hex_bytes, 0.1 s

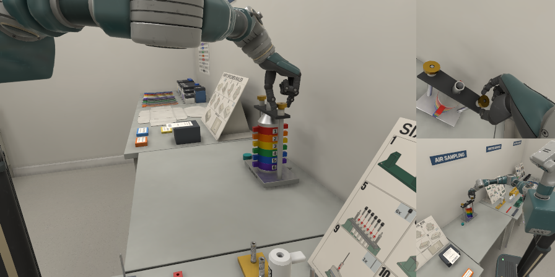R 189 148 724, 0 100 0, 98 0 18, 18, tips 8 24 124, 23 69 125, 6 45 69, -10 42 62, -21 41 56. Base. Camera 388, -2 31 95, 100 5 0

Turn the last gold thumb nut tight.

800800800800800800EDF80F8238007EE7E67F4800800800800800800800800800800800800
